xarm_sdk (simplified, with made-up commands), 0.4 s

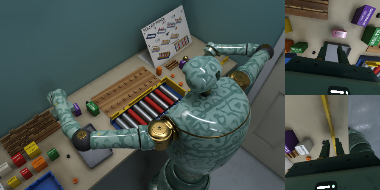R 362 -406 929, 0 0 -100, -99 -15 0, 19. L 521 493 973, 0 -1 -100, 1 -100 1, 32. Base. Camera -296 609 2134, 49 -38 -79, -59 -80 1
right.set_servo_cartesian([362.0, -405.6, 928.5, -179.9, 0.3, -81.1])
right.set_gripper_position(148)
left.set_servo_cartesian([521.3, 493.3, 972.9, 179.3, 0.1, 0.4])
left.set_gripper_position(250)
base.move(0.0, 0.0, 0.0)

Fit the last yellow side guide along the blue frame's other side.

right.set_servo_cartesian([360.9, -405.9, 896.1, -179.9, 0.2, -81.1])
left.set_servo_cartesian([521.3, 493.4, 972.8, 179.3, 0.1, 0.4])
